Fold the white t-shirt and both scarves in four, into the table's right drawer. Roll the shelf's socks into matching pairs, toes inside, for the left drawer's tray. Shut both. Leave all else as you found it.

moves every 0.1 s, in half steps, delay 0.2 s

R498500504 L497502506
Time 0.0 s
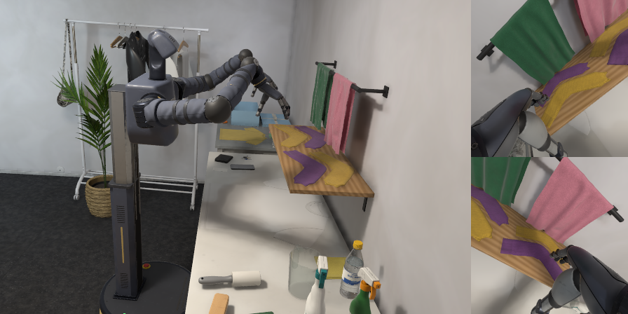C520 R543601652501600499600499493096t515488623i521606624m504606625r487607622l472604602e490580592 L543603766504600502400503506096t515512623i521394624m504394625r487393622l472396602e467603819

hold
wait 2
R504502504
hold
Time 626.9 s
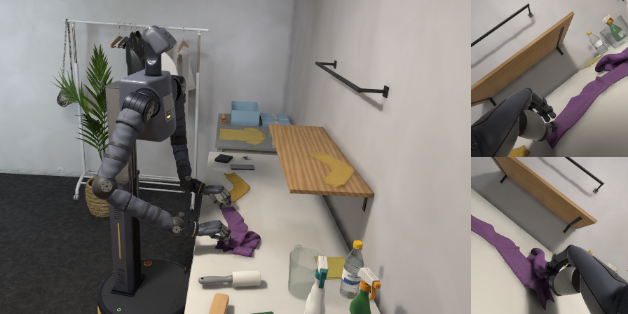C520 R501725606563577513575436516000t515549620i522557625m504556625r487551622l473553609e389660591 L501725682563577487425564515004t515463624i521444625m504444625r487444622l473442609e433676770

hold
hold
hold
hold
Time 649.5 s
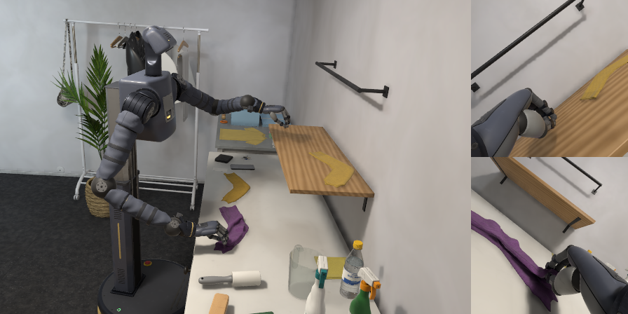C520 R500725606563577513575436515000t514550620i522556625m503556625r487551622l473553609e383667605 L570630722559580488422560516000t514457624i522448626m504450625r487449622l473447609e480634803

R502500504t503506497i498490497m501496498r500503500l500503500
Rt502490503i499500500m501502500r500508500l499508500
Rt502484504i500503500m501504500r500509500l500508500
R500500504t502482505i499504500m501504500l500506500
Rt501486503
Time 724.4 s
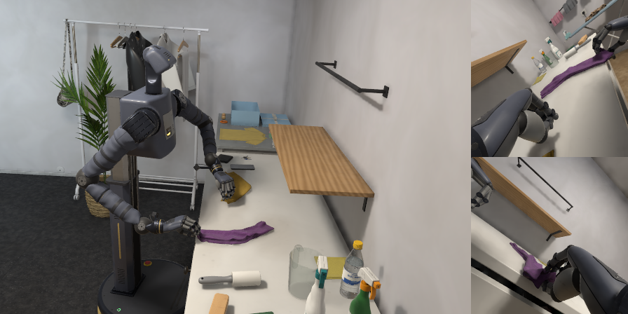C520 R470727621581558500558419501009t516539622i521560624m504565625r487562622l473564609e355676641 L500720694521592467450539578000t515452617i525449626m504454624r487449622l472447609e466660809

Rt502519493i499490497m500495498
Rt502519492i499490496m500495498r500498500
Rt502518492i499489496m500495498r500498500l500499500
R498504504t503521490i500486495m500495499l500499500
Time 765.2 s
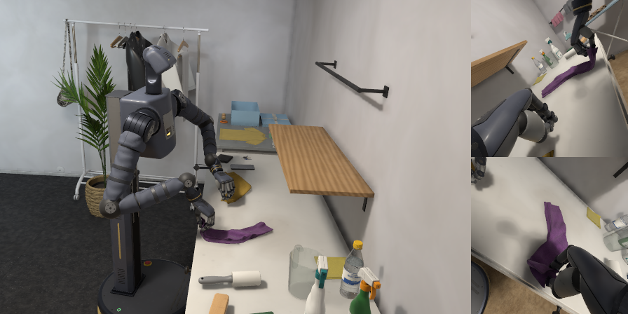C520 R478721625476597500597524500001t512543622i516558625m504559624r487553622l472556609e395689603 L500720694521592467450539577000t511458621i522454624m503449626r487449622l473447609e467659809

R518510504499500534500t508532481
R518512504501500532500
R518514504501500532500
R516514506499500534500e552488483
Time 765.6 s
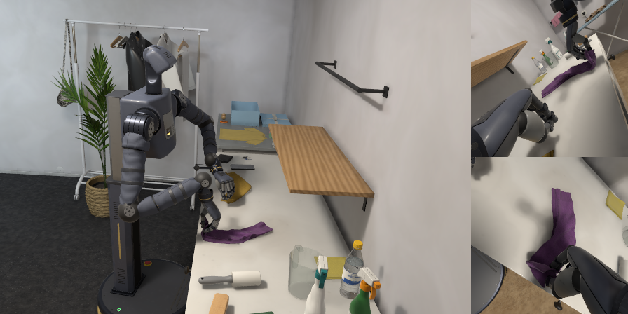C520 R480722625452588500588548500001t512543622i516558625m504559624r487553622l472555609e412691603 L500720694521592467450539577000t511458621i522454624m503449626r487449622l473447609e467659809

R518518506499500534500e553480473
R518520504499500534500e551476469
R516520502501500532500e545476470
R512516501499500530500e539476472
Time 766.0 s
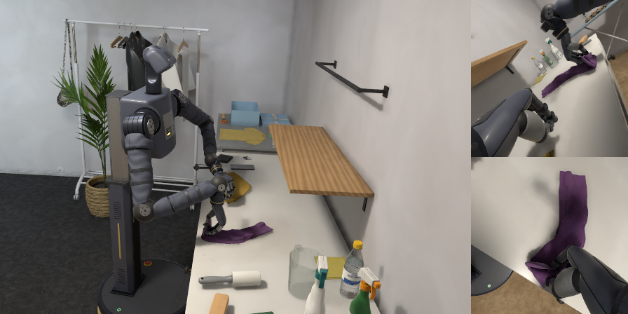C520 R483725625432573499573568500001t512543622i516558625m504559624r487553622l472555609e427689602 L500720694521592467450539577000t511458621i522454624m503449626r487449622l473447609e467659809

R508510503500500520500e521478472
Rt508532482e499482468
R500502502501502492500t507527487i503481493m500491497e480482458
R500500502500500482500t506524489i503483493m500492497e465480448
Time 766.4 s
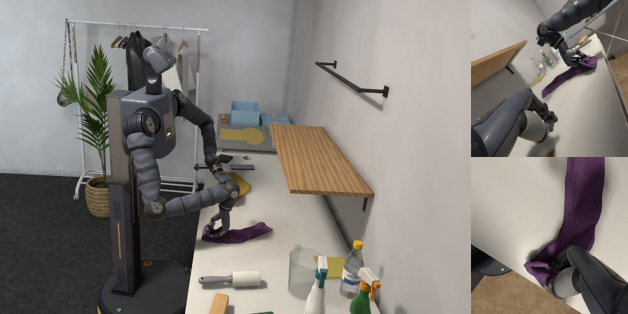C520 R484726625422562499562578501001t512543622i517558625m504559624r487553622l472555609e435685600 L500720694521592467450539577000t511458621i522454624m503449626r487449622l473447609e467659809

R500498502500500478500t506520492i503485495m500493498l500501500
R502496504500500478500t504507497i502492497m501496499r500503500l500503500
R504496504500500478500t502494501i502499499m501500500r500506500l500507500
R504498502500500476500t501492502i501500500m500499500r500505500l500505500
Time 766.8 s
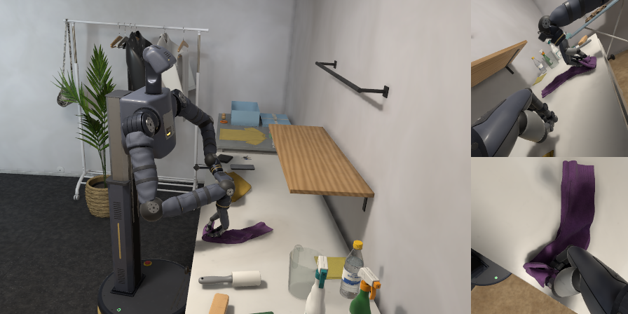C520 R485726625432573500573568500001t514543623i520559626m504559625r487554622l472556609e430684595 L500720694521592467450539577000t511458621i522454624m503449626r487449622l473447609e467659809

R504498502500500476500t501489502i500503500m500503500r500506500l500506500
R504498502500500478500m500502500r500503500l501503500
R506500505500500476500t501493500i500505500m500505500r500505500l501505500
R506502503501500474500t500499500i500501500m500501500r500502500l500502500
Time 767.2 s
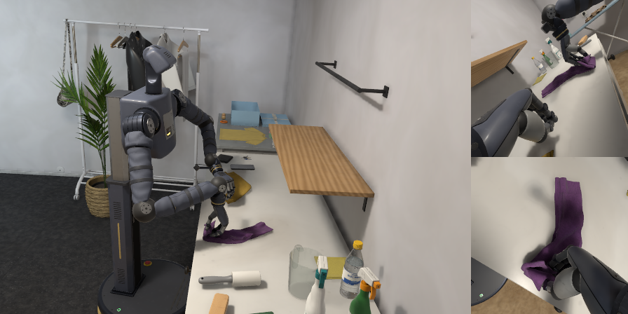C520 R486725625445584500584555500014t515532625i521561625m504561625r487561622l472563609e424683592 L500720694521592467450539577000t511458621i522454624m503449626r487449622l473447609e467659809

R504502502501500474500t500497500i500504500m500505500r500505500l500505500
R504502504500500476500t499500500i500501500m500502500r500502500l500502500
R506504505501500474500t500496500i500505500m500505500r500505500l500505500
R506506505501500474500t500499500i500501500m500501500r500501500l500501500
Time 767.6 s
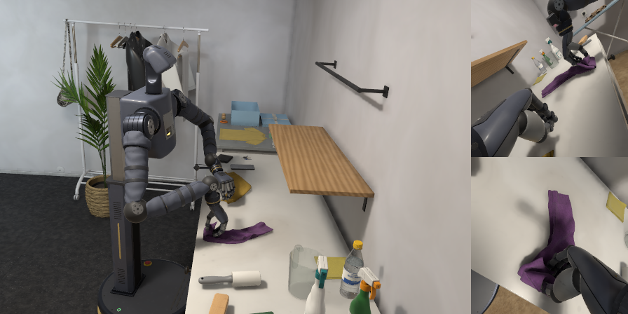C520 R488725625463593500593537500021t515529625i521564625m504565625r487565622l473567609e416683590 L500720694521592467450539577000t511458621i522454624m503449626r487449622l473447609e467659809

R504506504501500474500t500495500i500506500m500505500r500505500l500505500
R502506504501500474500t500499500i500501500m500501500r500501500l500501500
R500506502501500474500t500495500i500505500m500505500r500505500l500505500e437472470
R500506504501500474500t500499500i500501500m500501500r500501500l500501500
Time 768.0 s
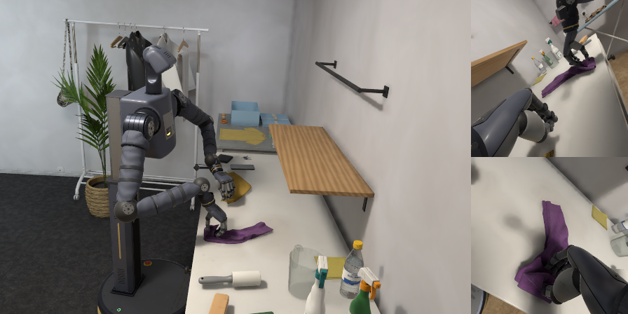C520 R490726625482598500598518500028t515525624i521569626m504569625r487569622l472571609e406683589 L500720694521592467450539577000t511458621i522454624m503449626r487449622l473447609e467659809

R500506504501500474500t500496500i500504500m500504500r500504500l500504500
R498506504501500474500t500499500i500501500m500501500r500501500l500501500
R498508504499500474500t500495500i500504500m500504500r500504500l500504500
R497508506501500474500t500498500i500501500m500501500r500501500l500501500
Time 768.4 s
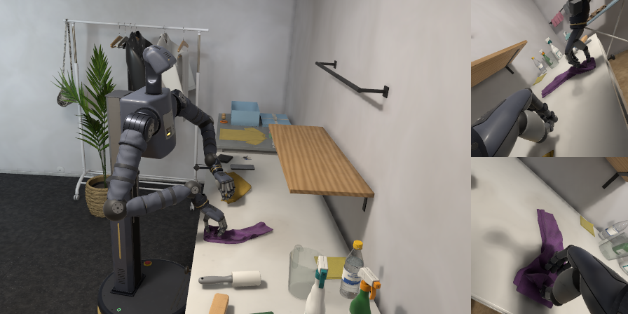C520 R490726625502600500600498500034t515522624i521571626m504572625r487572622l472574609e396681589 L500720694521592467450539577000t511458621i522454624m503449626r487449622l473447609e467659809

R498506504501500474500t501494500i500503500m500503500r500503500l500504500
R498506504501498474500i500502500m500502500r500502500
R496506504500500476500t501496500
R496506504500500480500
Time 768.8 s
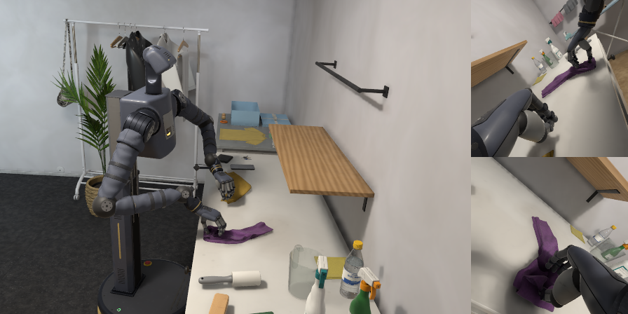C520 R490726625521598500598479501041t515518624i521574626m504574625r487575622l472577609e385681593 L500720694521592467450539577000t511458621i522454624m503449626r487449622l473447609e467659809

R496508504500500480500
R496508504500500480500
R496510504499500486500
hold
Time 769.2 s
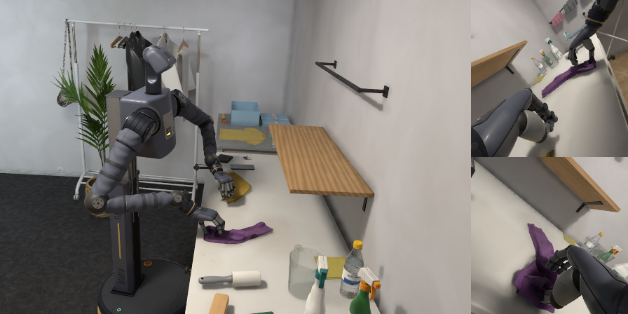C520 R490726625536593500593464501043t515518624i521575626m504575625r487576622l472578609e376680600 L500720694521592467450539577000t511458621i522454624m503449626r487449622l473447609e467659809

hold
hold
R498510504501502492500t500499500i500499500r500496500l500496500
R492510503500502482500t501508499i500495499m500498499r500494500l500493500
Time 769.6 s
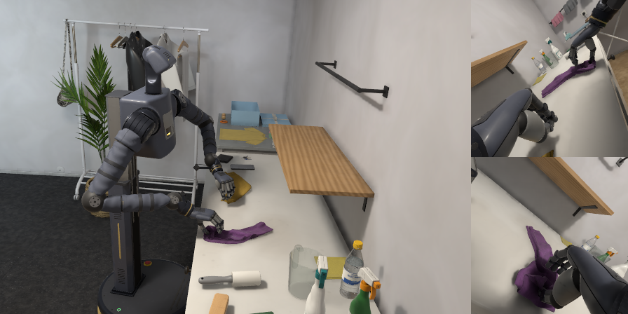C520 R490726625539592500592461501042t515518624i521575626m504575625r487576622l472578609e375680601 L500720694521592467450539577000t511458621i522454624m503449626r487449622l473447609e467659809

R488510503500500478500t500502501i500496500m500497500r500497500l500498500 Lt501500501
R488510503500500476500t500503501i500495500m500495500r500496500l500496500 Li500498501
R490508503500500476500t500501501i500496500
R490510503500500478500t500502500i500495500m500495500r500495500l500495500
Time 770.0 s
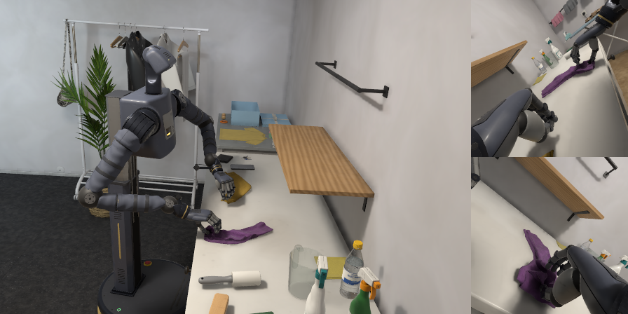C520 R488726625552585500585448501032t515525624i521571625m504572625r487571622l472574609e366681613 L500720694521592467450539577000t512458622i522453625m503449626r487449622l473447609e467659809

R492510503500500478500t500502500i500496500m500495500
R492510503500500478500t500502500m500499500r500495500l500495500
R494510503502502484500t501515496i499492498m500496499r500496500l501495500
R494510503501502492500t500501501i500496500m500495500r500496500
